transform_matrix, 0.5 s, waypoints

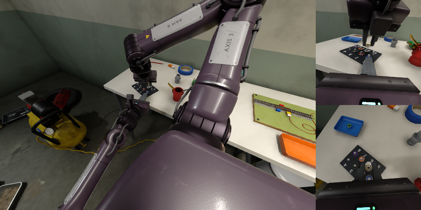R 395 -488 54, 24 -51 -83, -90 -43 0, 21. L 374 -418 18, 24 -96 -15, -97 -24 0, 0. Camera 92 -72 429, 33 -58 -74, -87 -49 0
right matrix: 0.353 -0.904 0.243 0.395 -0.749 -0.428 -0.505 -0.488 0.561 -0.004 -0.828 0.054; gripper: 0.021
left matrix: 0.036 -0.970 0.240 0.374 -0.146 -0.242 -0.959 -0.418 0.989 -0.001 -0.150 0.018; gripper: 0.000

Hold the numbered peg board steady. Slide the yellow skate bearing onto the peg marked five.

right matrix: 0.353 -0.905 0.238 0.370 -0.750 -0.426 -0.506 -0.487 0.559 0.000 -0.829 0.043; gripper: 0.000
left matrix: 0.038 -0.970 0.240 0.375 -0.154 -0.243 -0.958 -0.418 0.987 -0.001 -0.159 0.015
